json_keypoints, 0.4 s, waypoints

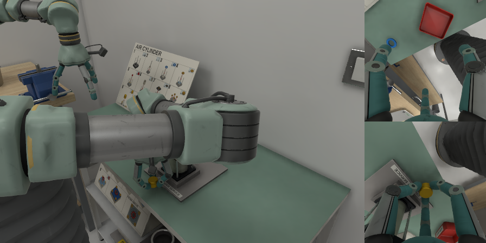R 413 -98 38, 0 0 -100, -42 91 0, 21, tips 0 -17 145, 17 9 146, -18 10 146. L 411 254 223, 0 0 -100, 0 -100 0, 142, tips 0 82 147, 71 -41 147, -71 -41 147. Base. Camera 81 -571 566, 60 63 -50, 71 -70 -3
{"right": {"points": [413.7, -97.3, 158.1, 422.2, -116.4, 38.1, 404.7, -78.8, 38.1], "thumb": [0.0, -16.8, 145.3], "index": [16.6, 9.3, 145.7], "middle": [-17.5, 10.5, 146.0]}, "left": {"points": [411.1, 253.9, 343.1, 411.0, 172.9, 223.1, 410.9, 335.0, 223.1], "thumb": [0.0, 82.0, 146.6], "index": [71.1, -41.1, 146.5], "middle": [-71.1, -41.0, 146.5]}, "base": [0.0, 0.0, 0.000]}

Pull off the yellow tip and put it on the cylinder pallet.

{"right": {"points": [413.2, -97.2, 132.3, 418.1, -109.5, 12.4, 407.2, -85.7, 12.3], "thumb": [0.0, -1.2, 137.2], "index": [-6.2, -1.1, 132.7], "middle": [5.4, -2.4, 132.0]}, "left": {"points": [411.3, 253.8, 342.8, 411.0, 172.8, 222.7, 411.0, 334.9, 222.9]}, "base": [0.0, -0.1, 0.000]}
